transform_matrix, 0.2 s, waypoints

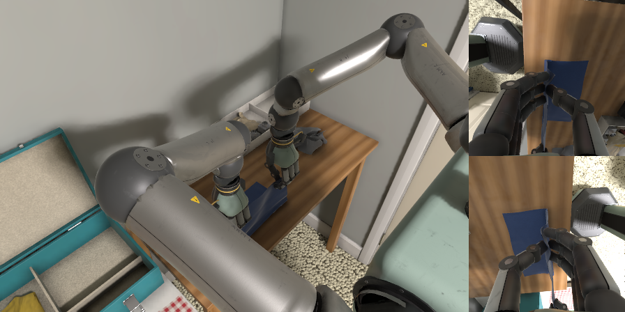R 502 -152 135, -4 0 -100, -100 -1 4, 0, tips 0 -7 142, 23 4 145, 0 9 146, -23 5 145. L 492 61 135, -2 0 -100, 100 2 -2, 0, tips 0 6 142, 23 -5 145, 0 -10 146, -23 -6 145. Base. Camera 96 406 886, 53 -49 -69, -70 -72 -3
right matrix: 0.015 -0.999 -0.037 0.502 -1.000 -0.015 0.003 -0.152 -0.003 0.037 -0.999 0.135; gripper: 0.000; thumb: 0.000 -0.007 0.142; index: 0.023 0.004 0.145; middle: 0.000 0.009 0.146; ring: -0.023 0.005 0.145
left matrix: -0.023 1.000 -0.017 0.492 1.000 0.023 0.002 0.061 0.002 -0.017 -1.000 0.135; gripper: 0.000; thumb: 0.000 0.006 0.142; index: 0.023 -0.005 0.145; middle: 0.000 -0.010 0.146; ring: -0.023 -0.006 0.145
base: 0.000 0.000 0.000

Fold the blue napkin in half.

right matrix: 0.015 -0.996 -0.083 0.519 -1.000 -0.015 0.001 -0.152 -0.002 0.083 -0.997 0.128; thumb: 0.000 -0.005 0.141; middle: 0.000 0.005 0.145
left matrix: -0.024 0.998 -0.051 0.509 1.000 0.024 0.000 0.062 0.001 -0.051 -0.999 0.128; thumb: 0.000 0.003 0.141; index: 0.023 -0.006 0.145; middle: 0.000 -0.005 0.145
